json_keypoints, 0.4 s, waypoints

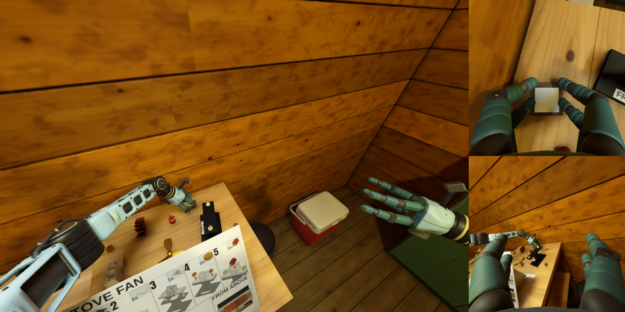R 438 -328 370, 60 80 -7, 73 -58 -37, 112, tips 19 -66 131, 19 66 131, -19 66 131, -19 -66 131. L 623 261 32, 34 -37 -87, -73 -68 0, 29, tips 19 23 130, 19 -22 130, -19 -26 131, -19 26 131. Base. Camera 140 5 713, 78 5 -62, 7 -100 0
{"right": {"points": [366.5, -423.8, 378.1, 389.9, -289.9, 394.0, 486.1, -365.7, 345.5], "thumb": [18.6, -65.8, 131.2], "index": [18.6, 65.7, 131.2], "middle": [-18.6, 65.7, 131.2], "ring": [-18.6, -65.7, 131.2]}, "left": {"points": [582.5, 305.1, 136.2, 605.0, 244.5, 32.2, 641.0, 277.8, 32.2], "thumb": [18.7, 23.4, 130.1], "index": [18.6, -21.9, 130.4], "middle": [-18.6, -26.0, 131.0], "ring": [-18.6, 26.1, 130.8]}, "base": [0.0, 0.0, 0.000]}

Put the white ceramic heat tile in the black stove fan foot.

{"right": {"points": [366.5, -423.8, 378.1, 389.9, -289.8, 393.9, 486.1, -365.7, 345.6]}, "left": {"points": [582.5, 305.1, 136.3, 603.8, 243.4, 32.3, 642.2, 278.9, 32.2], "thumb": [18.7, 24.9, 131.0], "index": [18.6, -24.3, 130.6], "middle": [-18.6, -24.7, 130.8], "ring": [-18.6, 23.7, 131.6]}, "base": [0.1, 0.1, 0.000]}
